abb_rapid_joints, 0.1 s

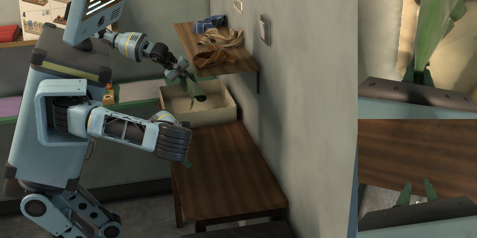R joints 107 36 -113 133 -143 71 87, 399 -96 66, 44 19 -88, 39 -92 0, 33. L joints 83 86 -74 114 -125 44 -47, 516 467 139, 65 1 -76, -76 0 -65, 16. Torso joints 433. Base. Camera 252 -1578 994, 8 89 -45, 99 -13 -8
T_ROB_R: MoveAbsJ [107.0,36.4,-113.2,133.2,-143.2,70.9,87.4], vmax, fine, tool0;
T_ROB_R: g_MoveTo 32.7;
T_ROB_L: MoveAbsJ [82.9,86.1,-73.8,114.0,-124.9,44.2,-47.3], vmax, fine, tool0;
T_ROB_L: g_MoveTo 16.2;
Set_torso [432.7];
Set_base [0.0,0.0,0.0];

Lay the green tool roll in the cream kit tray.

T_ROB_L: MoveAbsJ [82.2,82.3,-73.9,108.2,-124.8,42.6,-49.3], vmax, fine, tool0;
T_ROB_L: g_MoveTo 11.0;
Set_base [0.0,-0.1,0.0];
